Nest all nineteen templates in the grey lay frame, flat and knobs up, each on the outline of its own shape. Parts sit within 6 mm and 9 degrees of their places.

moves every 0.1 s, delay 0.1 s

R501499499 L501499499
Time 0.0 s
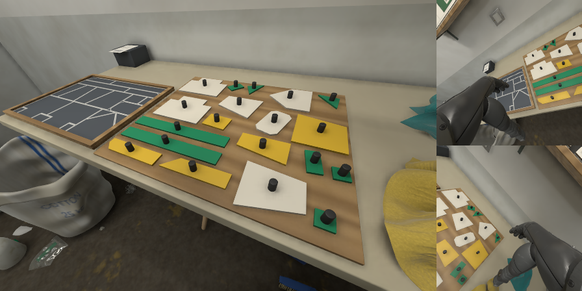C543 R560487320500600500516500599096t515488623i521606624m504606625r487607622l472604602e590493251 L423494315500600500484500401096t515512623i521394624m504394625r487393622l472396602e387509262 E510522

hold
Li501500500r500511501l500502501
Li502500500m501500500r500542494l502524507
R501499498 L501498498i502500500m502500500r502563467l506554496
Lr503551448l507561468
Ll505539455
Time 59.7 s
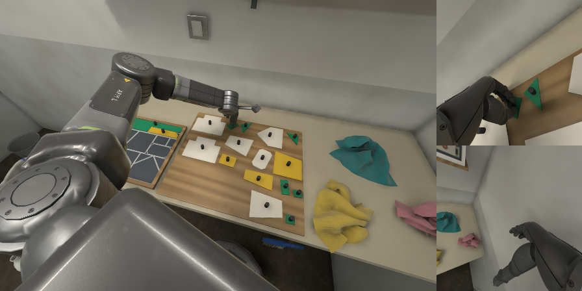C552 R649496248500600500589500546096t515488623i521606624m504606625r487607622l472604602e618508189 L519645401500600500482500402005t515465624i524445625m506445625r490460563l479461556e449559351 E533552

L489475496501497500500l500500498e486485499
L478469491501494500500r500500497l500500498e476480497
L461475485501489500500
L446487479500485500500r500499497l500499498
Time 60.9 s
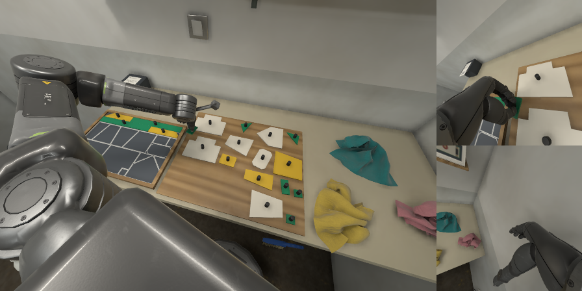C552 R649496248500600500589500546096t515488623i521606624m504606625r487607622l472604602e618508189 L467633380499600503534503406005t515465624i524446625m506445625r490458556l478458551e405554332 E533552

L450511481500485500500
L465519486500489500500
L482520493
L492516498500498501500
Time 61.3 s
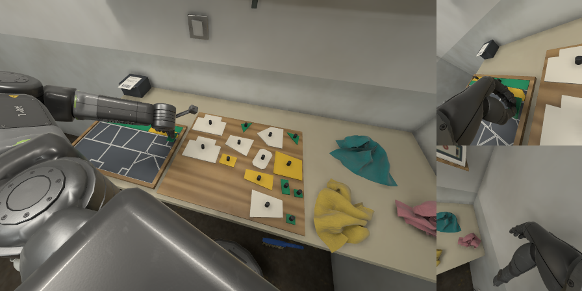C552 R649496248500600501589499546096t515488623i521606624m504606625r487607622l472604602e619508189 L450638374499600503550503414004t515465624i524446625m506445625r490458556l478458551e398555325 E533552

hold
L501503500
hold
hold
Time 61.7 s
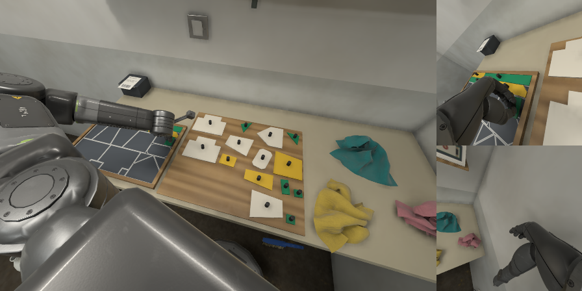C552 R649496248500600500589500546096t515488623i521606624m504606625r487607622l472604602e618508189 L449641373498600503551503414004t515465624i524446625m506445625r490458556l478458551e398556325 E533552

hold
hold
L501499501
L502499502
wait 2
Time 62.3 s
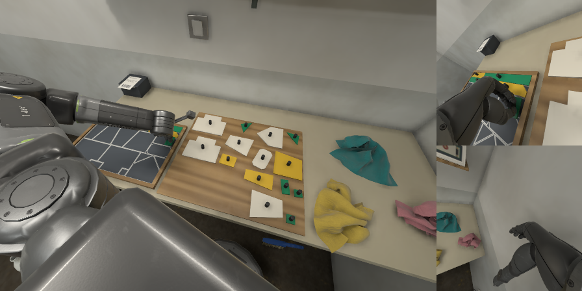C552 R649496248500600500589500546096t515488623i521606624m504606625r487607622l472604602e619508189 L449641374498600503551504414004t515465624i524446625m506445625r490458556l478458551e398556326 E533552

hold
L501501501499502500500
L501502502498505500500
L500505502
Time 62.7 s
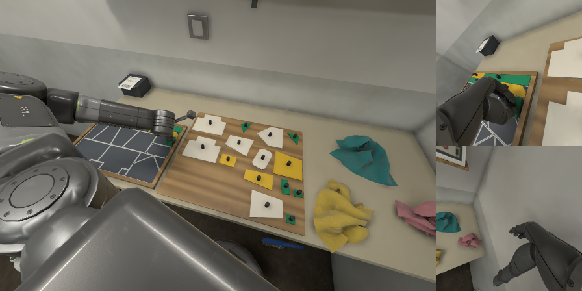C552 R649496248500600500589500546096t515488623i521606624m504606625r487607622l472604602e619508189 L449642374498600502548503413004t515465624i524446625m506445625r490458556l478458551e398556326 E533552

L500507501
L501507500
hold
L502501501
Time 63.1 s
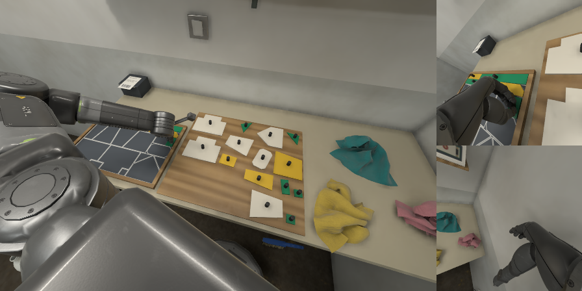C552 R649496248500600500589500546096t515488623i521606624m504606625r487607622l472604602e619508189 L450644374498600501547502412004t515465624i524446625m506445625r490458556l478458551e399556326 E533552

hold
hold
L501500500
hold
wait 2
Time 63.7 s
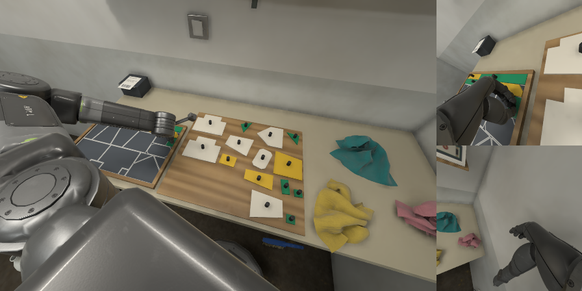C552 R649496248500600500589500546096t515488623i521606624m504606625r487607622l472604602e619508189 L450644374498600502547502412007t515467624i525446626m506444625r490458556l478458551e399556327 E533552

Lt500493498i499504499m500503499
L500501500t500501500i500501500m500501500
Li500499500m500499500
Lt500502500i500498500m500498500
Lt500502500i500497500m500498500
L500499501t500503500i500497500m500497500
L501493500t500509500i500489500m500490500r500500503l500502503
L504486499t500510500i499490500r500501504l500501503
L515476495500499500500t500505500r500502507l500501503
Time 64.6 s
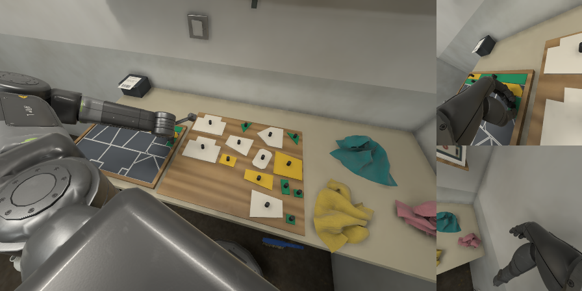C552 R649496248500600500589500546096t515488623i521606624m504606625r487607622l472604602e619508189 L450643374498600501547502412020t515473624i525438626m506437625r490458557l478459552e399556326 E533552

L529472489500498500500t500499500l501502504
L546477483500496500500r500500504
L557488479500495500500r500500502l501501503
L562497477499494500500r500500502e558502543
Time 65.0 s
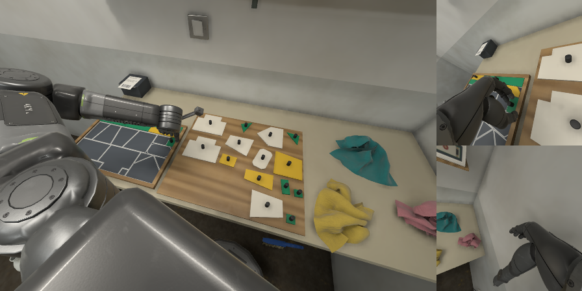C552 R649496248500600500589499546096t515488623i521606624m504606625r487607622l472604602e619508189 L462634370499600502550502413026t515474624i524433626m506433625r490459564l479461557e407556334 E533552

L564500477499494500500r500500502l500500502
L563500477499494500500
L562500476499494499500r500500501l500500502
L562500476499494499500e569511521
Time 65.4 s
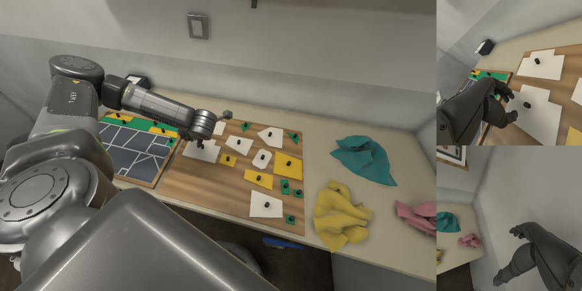C552 R649496248500600500589500546096t515488623i521606624m504606625r487607622l472604602e618508189 L486634361499600501557502418025t515474624i524433626m506433625r490459566l478461559e431558348 E533552

L560501477499495499500e567509515
L553505479500495499500
L542509483500496499500
L525509490
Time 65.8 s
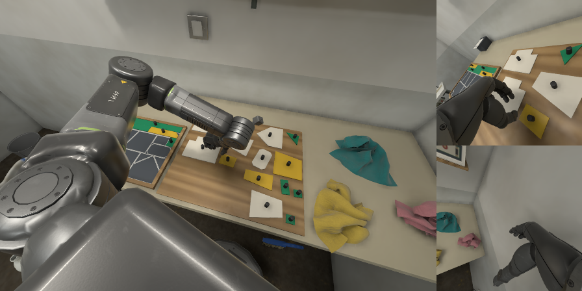C552 R649496248500600500589500546096t515488623i521606624m504606625r487607622l472604602e618508189 L507636352500600501563501422025t515474624i524433626m506433625r490460566l478461560e454563352 E533552

L511507496
L501504500
hold
hold
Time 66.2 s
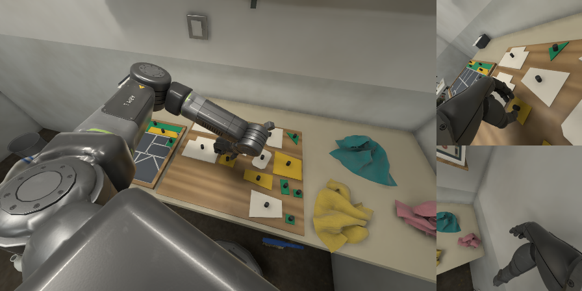C552 R649496248500600500589500546096t515488623i521606624m504606625r487607622l472604602e618508189 L512638351500600500564500423025t515474624i524433626m506433625r490460566l478461560e458565352 E533552

hold
hold
hold
hold
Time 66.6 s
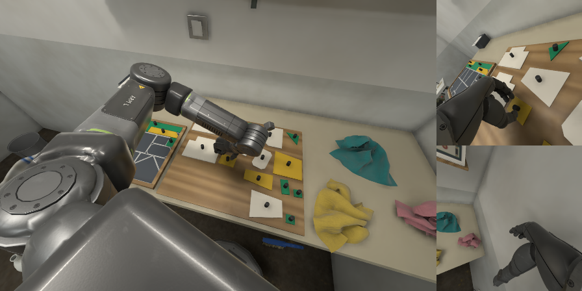C552 R649496248500600500589500546096t515488623i521606624m504606625r487607622l472604602e618508189 L512638351500600500563500423025t515474624i524433626m506433625r490460566l478461560e458565352 E533552

L497499500
hold
hold
hold
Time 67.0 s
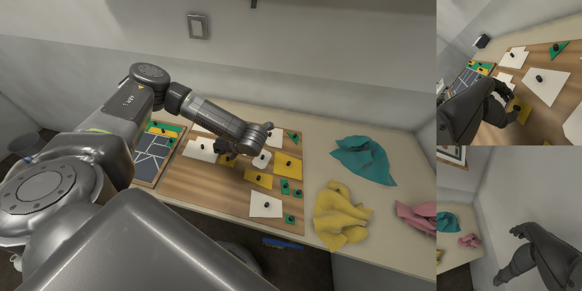C552 R649496248500600500589500546096t515488623i521606624m504606625r487607622l472604602e618508189 L512638351500600500563500423025t515474624i524433626m506433625r490460566l478461560e457565352 E533552

L499508498t500498500i500503500m500503500
L499516497t500496500i500506500m500505500
L499518497t500496500m500505500
L499513499t500496500i500506500m501505500
L499506500t500497500i500506500m501505500
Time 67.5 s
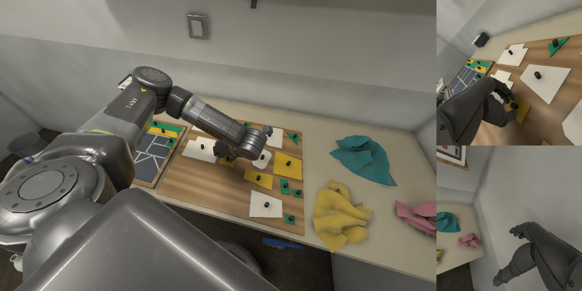C552 R649496248500600500589500546096t515488623i521606624m504606625r487607622l472604602e618508189 L512643350500600500563500423017t515470624i524439626m506438626r490460566l478461560e458568351 E533552

Lt500497500i500506500m500505500
L499500500t500496501i500506500m500506500
Lt500496500i500507499m500506499
Lt500501500i500501499m500506500
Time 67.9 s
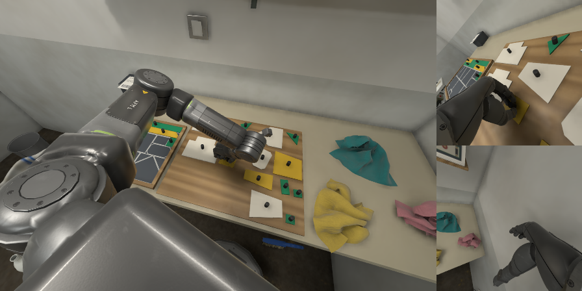C552 R649496248500600500589500546096t515488623i521606624m504606625r487607622l472604602e618508189 L512645350500600500563500423008t515467625i524444626m506444626r490460566l478461560e458569351 E533552

Lt500495498i499504498m500502499
Lt501488496i498505498m499503498r500500498l501500498
L499498500t501486496r500500497
L499493501l501500497
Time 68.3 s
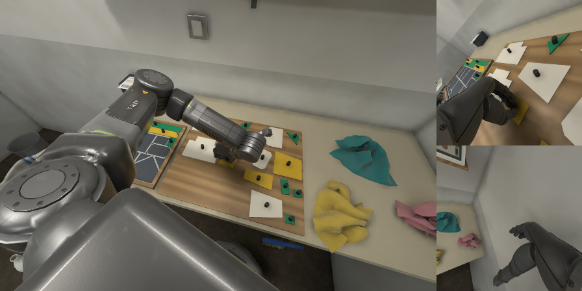C552 R649496248500600500589500546096t515488623i521606624m504606625r487607622l472604602e618508189 L512645350500600500563500423006t515467624i524446626m506446625r490460565l479461559e458569351 E533552

L497485501i499506498m500504498r500500497l501500497e497489502
L489475504500499500500t501490497r500500497
L477469508r500500497l500500498
L459476515500498500500r500500497l500500498
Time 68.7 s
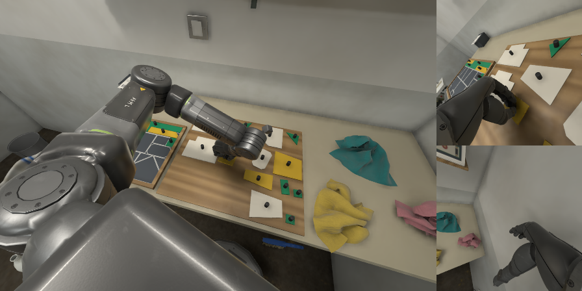C552 R649496248500600500589500546096t515488623i521606624m504606625r487607622l472604602e618508189 L509638351500600501564500423005t515466624i525445626m506445625r490460562l479461555e454564352 E533552

L442487521500498501500e440485493
L433496524500498501500t502490497r500499497l500499498e433488486
L430499525501498501500e432489480
L431499525501497501500t502488497i497507497m500506497l500499498e433488475
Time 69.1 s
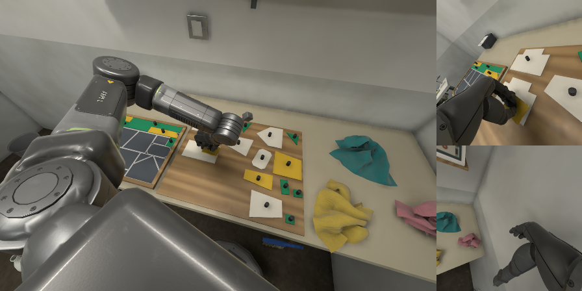C552 R649496248500600500589500546096t515488623i521606624m504606625r487607622l472604602e618509189 L486634360499600501566501425005t515466624i525445626m506445625r490459558l479460553e430559347 E533552

L431500525t502487496i497508497r500499498
L431499525501498501500t502485496i497509497m499507497l500499499
L431500525501498501500t502485495i498509497r499499499
L431500525501497501500r499499499l500499499
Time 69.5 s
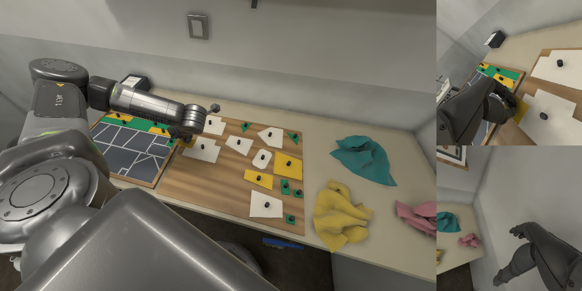C552 R649496248500600500589500546096t515488623i521606624m504606625r487607622l472604602e618508189 L460634369498600501568502427005t515465624i524445626m506446625r490458556l478459551e407556334 E533552

L434502524501497501500r499498499
L447510519
L463517514
L482519507501499500500
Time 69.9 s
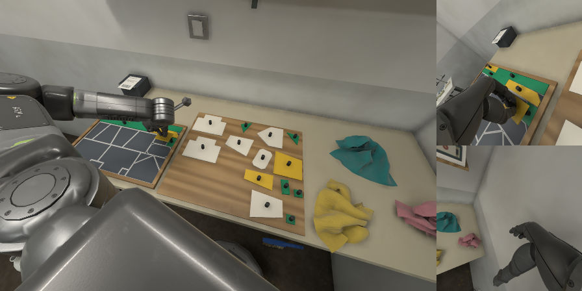C552 R649496248500600501589499546096t515488623i521606624m504606625r487607622l472604602e619508189 L440636376498600502570503429004t515465624i524445626m506446625r490457556l478458551e396555323 E533552

L493515503
L500508501
hold
hold
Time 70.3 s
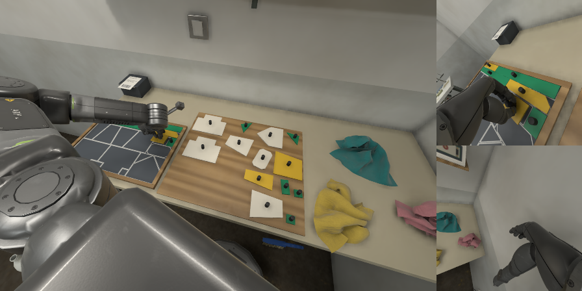C552 R649496248500600500589500546096t515488623i521606624m504606625r487607622l472604602e619508189 L437641377498600503571504429004t515465624i524445626m506446625r490457556l478458551e396556323 E533552

hold
hold
L501499500
L503499500
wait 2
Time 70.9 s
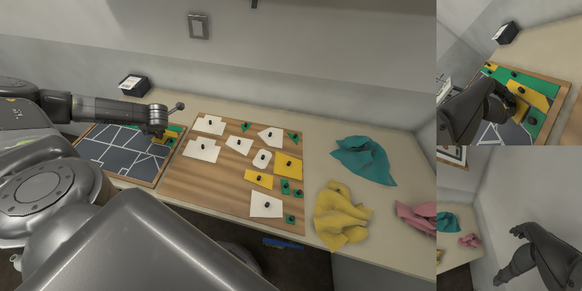C552 R649496248500600500589500546096t515488623i521606624m504606625r487607622l472604602e619508189 L437641377498600503571504429004t515465624i524445626m506446625r490457556l478458551e397556324 E533552

hold
L500501500502499500500
L500502500504498500500
L500505499504498500500
L501506500
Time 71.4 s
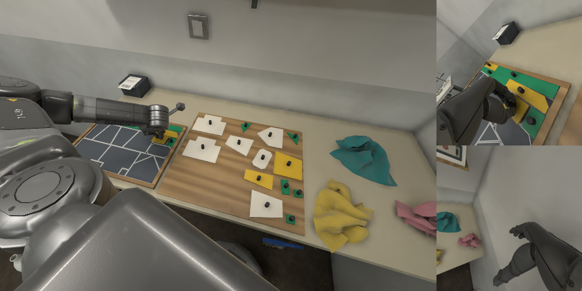C552 R649496248500600500589500546096t515488623i521606624m504606625r487607622l472604602e619508189 L437642377498600506572506431004t515465624i524445626m506446625r490457556l478458551e397556324 E533552

L501506500
L501504500
L501502500
L502501500
